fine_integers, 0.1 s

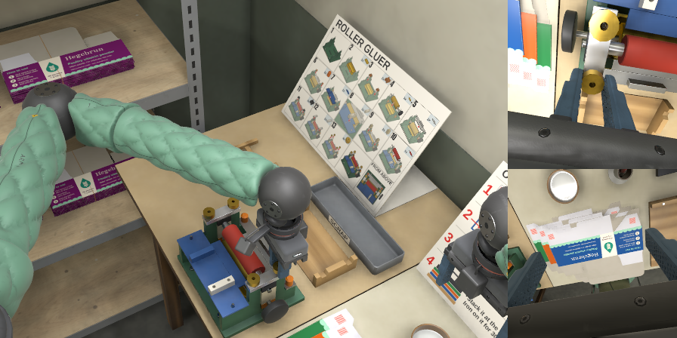R 752 2 303, 0 0 -100, 0 -100 0, 110. L 603 297 140, 0 0 -100, 6 100 0, 22. Base. Camera 226 -247 1103, 35 59 -73, 87 -49 1
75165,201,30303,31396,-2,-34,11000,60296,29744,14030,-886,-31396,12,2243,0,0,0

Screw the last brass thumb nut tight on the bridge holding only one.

75171,225,30303,31398,-2,-31,11000,60267,29816,14091,-8387,-30258,29,40,0,0,-2
